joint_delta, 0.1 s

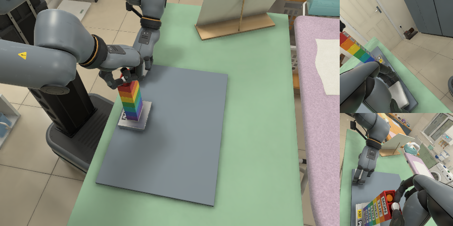R joints 101 78 -117 113 -56 26 141, 483 -105 186, 3 -3 -100, 41 91 -2, 5, tips 16 30 107, 25 59 109, 6 44 69, -13 41 61. L joints 16 56 -50 130 57 -54 -18, 388 71 26, 0 0 -100, -20 98 0, 65, tips 17 -7 124, 27 -89 125, 6 -88 124, -13 -40 66. Torso joints 727. Base. Camera 800 -403 674, -30 46 -83, 86 52 -2

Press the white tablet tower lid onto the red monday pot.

R499500501499501500499495t501503499i500498498m500500500r500500500 L501498498497499499500508t500505499i500497499m500495500r500500501 B500500500
